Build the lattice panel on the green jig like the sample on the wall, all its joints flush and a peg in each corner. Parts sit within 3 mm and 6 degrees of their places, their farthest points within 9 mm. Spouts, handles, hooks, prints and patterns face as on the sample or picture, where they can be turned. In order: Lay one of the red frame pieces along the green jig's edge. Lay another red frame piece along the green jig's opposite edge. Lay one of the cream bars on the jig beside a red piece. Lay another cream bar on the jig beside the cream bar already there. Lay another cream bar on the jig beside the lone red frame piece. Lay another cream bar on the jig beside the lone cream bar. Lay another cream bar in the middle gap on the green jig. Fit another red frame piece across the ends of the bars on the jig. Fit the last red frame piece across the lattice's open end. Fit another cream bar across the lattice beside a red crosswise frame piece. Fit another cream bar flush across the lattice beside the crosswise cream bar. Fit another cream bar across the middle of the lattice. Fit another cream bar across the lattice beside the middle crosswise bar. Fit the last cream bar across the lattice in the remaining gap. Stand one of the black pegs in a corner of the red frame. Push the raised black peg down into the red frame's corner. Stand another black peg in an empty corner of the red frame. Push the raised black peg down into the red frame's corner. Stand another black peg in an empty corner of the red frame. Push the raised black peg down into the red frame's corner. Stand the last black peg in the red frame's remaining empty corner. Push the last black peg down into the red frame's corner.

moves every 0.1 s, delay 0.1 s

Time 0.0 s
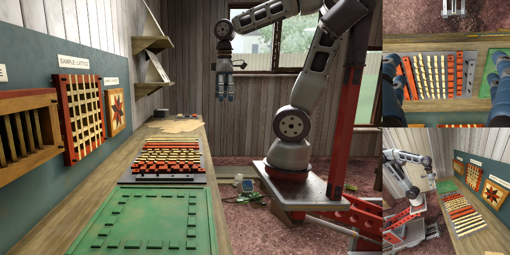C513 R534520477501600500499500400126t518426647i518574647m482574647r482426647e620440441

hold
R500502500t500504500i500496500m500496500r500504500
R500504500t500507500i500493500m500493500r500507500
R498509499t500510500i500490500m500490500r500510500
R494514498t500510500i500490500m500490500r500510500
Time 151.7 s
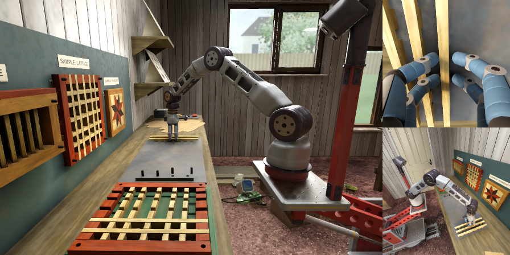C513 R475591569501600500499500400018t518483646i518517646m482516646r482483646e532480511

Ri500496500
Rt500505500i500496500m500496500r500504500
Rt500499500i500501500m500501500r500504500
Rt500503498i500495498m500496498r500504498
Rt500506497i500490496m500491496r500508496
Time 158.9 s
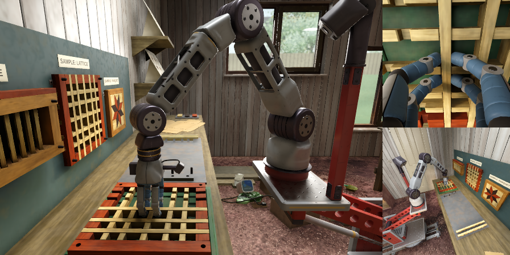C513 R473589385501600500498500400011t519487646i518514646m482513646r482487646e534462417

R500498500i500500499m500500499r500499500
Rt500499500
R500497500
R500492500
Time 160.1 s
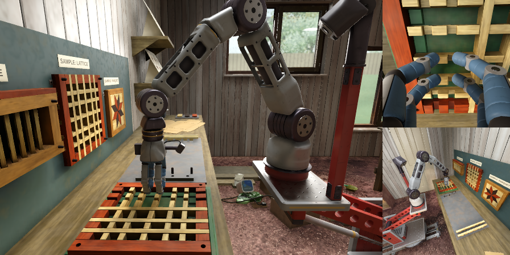C513 R474581403501600500498500400017t519483646i518517646m482517646r482483646e539455427

R499500559
R500500560
R500500560
R499500559
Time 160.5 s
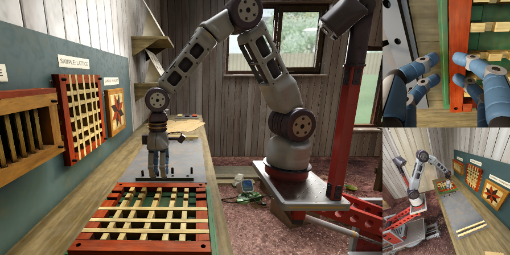C513 R474581427501600500498500400018t519483647i518517646m482517647r482482647e540452439

R499501559
R500500559
R500500560501499500500
R500500560
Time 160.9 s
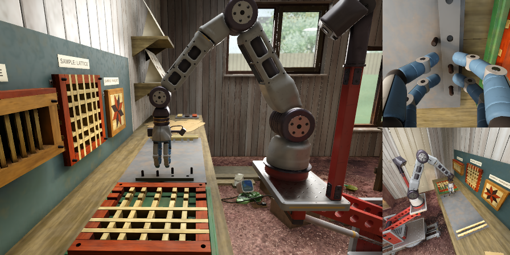C513 R474581448501600499498499400018t519483647i518517646m482517647r482482647e540451449

R499500559
R500500559
R500500559
R500500560
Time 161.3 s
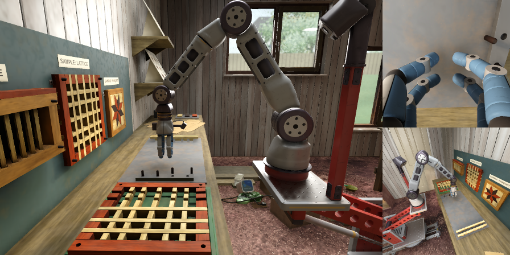C513 R474581475501600499499499400018t519483647i518517646m482517647r482482647e540451460

R499500559
R499500559
R500500559
R500500559
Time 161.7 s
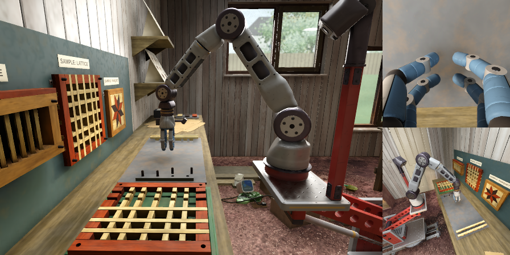C513 R474581499501600499499499400018t519483647i518517646m482517647r482482647e539454471

R500500559
R499500559
R500500560
R500500559
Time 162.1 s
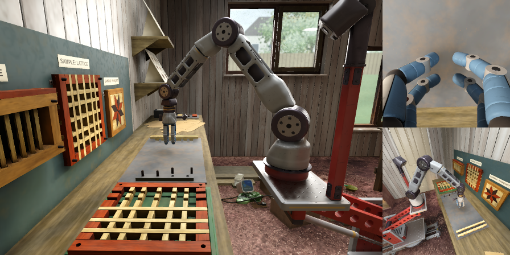C513 R474581523501600499499499400018t519483647i518517646m482517647r482482647e538458483

R500500559
R499500559
R499500559
R500500559
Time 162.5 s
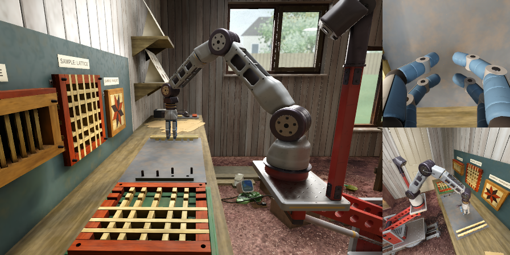C513 R474581547501600499499499400018t519483647i518517646m482517647r482482647e536465496

R500500558
R500500553
R500500546
R500500533
